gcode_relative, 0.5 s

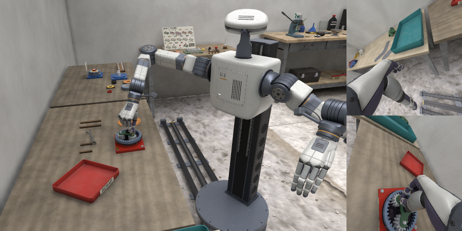R 503 -295 86, 1 0 -100, 92 40 0, 0, tips 16 41 123, 17 53 124, 7 44 65, -10 42 57, -22 41 52. L 408 473 188, 0 0 -100, -100 0 0, 96, tips 15 12 123, 21 -106 124, 4 -106 125, -13 -107 122, -28 -104 102. Base. Camera 1121 652 705, -62 -65 -44, -72 69 -1

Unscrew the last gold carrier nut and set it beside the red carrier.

T1 G91 G1 X0.1 Y0.2 Z4.8 A-0.3 B0.1 C-38.6 S7.6
T1 M100 (thumb) -1.3 -7.6 1.4
T1 M100 (index) -1.8 7.4 0.8
T1 M100 (middle) 0.1 1.2 7.6
T1 M100 (ring) 0.0 -0.6 6.8
T1 M100 (little) 0.1 -0.6 4.7
